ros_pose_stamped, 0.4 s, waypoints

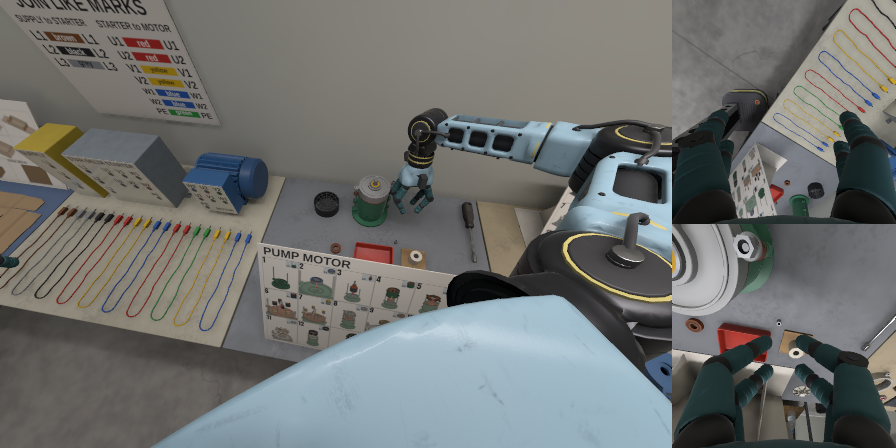R 387 -392 157, -22 9 -97, -36 -93 0, 23, tips 18 -20 131, 19 20 131, -19 20 131, -19 -20 131. L 399 383 354, 0 0 -100, 100 0 0, 112, tips 19 66 131, 19 -66 131, -19 -66 131, -19 66 131. Base. Head -26 57. Camera 116 -30 684, 48 -23 -84, -43 -90 0
right_pose: {position: {x: 0.3873, y: -0.3921, z: 0.1569}, orientation: {x: -0.975, y: 0.184, z: 0.119, w: 0.022}}
right_gripper: {position: 0.0233}
right_thumb: {thumb_x: 0.0181, thumb_y: -0.0197, thumb_z: 0.1307}
right_index: {index_x: 0.0186, index_y: 0.0198, index_z: 0.1307}
right_middle: {middle_x: -0.0186, middle_y: 0.0202, middle_z: 0.1310}
right_ring: {ring_x: -0.0186, ring_y: -0.0202, ring_z: 0.1309}
left_pose: {position: {x: 0.3989, y: 0.3827, z: 0.3539}, orientation: {x: -0.707, y: -0.707, z: 0.001, w: 0.002}}
left_gripper: {position: 0.1117}
left_thumb: {thumb_x: 0.0186, thumb_y: 0.0661, thumb_z: 0.1310}
left_index: {index_x: 0.0186, index_y: -0.0661, index_z: 0.1310}
left_middle: {middle_x: -0.0186, middle_y: -0.0661, middle_z: 0.1310}
left_ring: {ring_x: -0.0186, ring_y: 0.0661, ring_z: 0.1310}
base: {forward: 0.0000, left: 0.0000, turn_left: 0.000}
head: {pan: -0.450, tilt: 1.000}

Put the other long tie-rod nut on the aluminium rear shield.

right_pose: {position: {x: 0.3726, y: -0.3875, z: 0.1310}, orientation: {x: -0.984, y: -0.132, z: 0.122, w: -0.017}}
right_gripper: {position: 0.0234}
right_thumb: {thumb_x: 0.0181, thumb_y: -0.0197, thumb_z: 0.1306}
right_index: {index_x: 0.0186, index_y: 0.0199, index_z: 0.1307}
right_ring: {ring_x: -0.0186, ring_y: -0.0203, ring_z: 0.1308}
left_pose: {position: {x: 0.3992, y: 0.3829, z: 0.3537}, orientation: {x: -0.709, y: -0.706, z: 0.000, w: 0.000}}
base: {forward: 0.0001, left: 0.0000, turn_left: 0.001}
head: {pan: -0.447, tilt: 1.000}
